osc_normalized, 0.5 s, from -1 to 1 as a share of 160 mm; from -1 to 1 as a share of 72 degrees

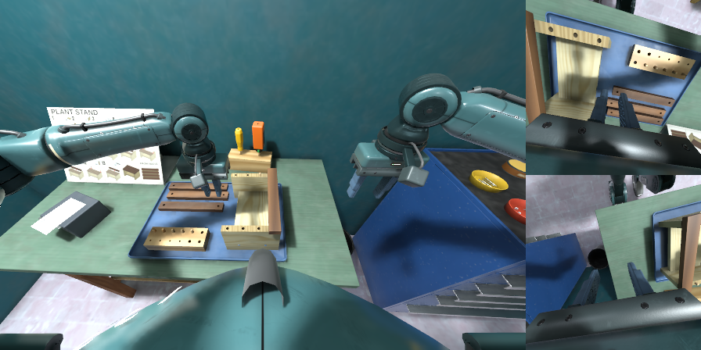R 368 -236 246, 0 1 -100, 2 100 1, 50. L 422 137 181, 1 -1 -100, 3 100 -1, 20. Base. Head 0 45. Camera 111 0 559, 71 0 -71, 0 -100 0

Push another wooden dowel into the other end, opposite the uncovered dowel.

[0.000, 0.000, 0.000, 0.000, 0.000, 0.000, 0.09, -0.272, 0.428, -0.426, -0.001, -0.002, 0.000, 0.64, 0.000, 0.000, 0.000, 0.000, 0.000]
